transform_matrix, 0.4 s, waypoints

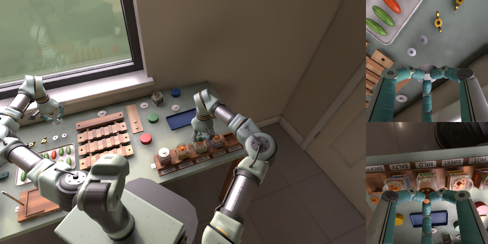R 528 13 121, -1 0 -100, -27 96 0, 8, tips 0 -13 132, 10 5 132, -10 5 132. L 286 719 85, 0 0 -100, -57 82 0, 13, tips 0 15 132, 12 -7 132, -12 -7 132. Base. Camera -30 -196 929, 57 31 -76, 49 -87 1
right matrix: -0.964 -0.266 -0.005 0.528 -0.266 0.964 -0.001 0.013 0.005 0.001 -1.000 0.121; gripper: 0.008; thumb: 0.000 -0.013 0.132; index: 0.010 0.005 0.132; middle: -0.010 0.005 0.132
left matrix: -0.821 -0.570 -0.001 0.286 -0.570 0.821 0.004 0.719 -0.001 0.004 -1.000 0.085; gripper: 0.013; thumb: 0.000 0.015 0.132; index: 0.012 -0.007 0.132; middle: -0.012 -0.007 0.132
base: 0.000 0.000 0.000

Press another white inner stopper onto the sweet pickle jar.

right matrix: -0.964 -0.266 -0.003 0.528 -0.266 0.964 -0.005 0.015 0.004 -0.004 -1.000 0.113; gripper: 0.000; thumb: 0.000 -0.009 0.130; index: 0.006 0.002 0.129; middle: -0.007 0.003 0.129
left matrix: -0.822 -0.569 -0.002 0.285 -0.569 0.822 0.003 0.718 0.000 0.004 -1.000 0.085; gripper: 0.000; thumb: 0.000 0.012 0.130; index: 0.008 -0.004 0.130; middle: -0.007 -0.004 0.130
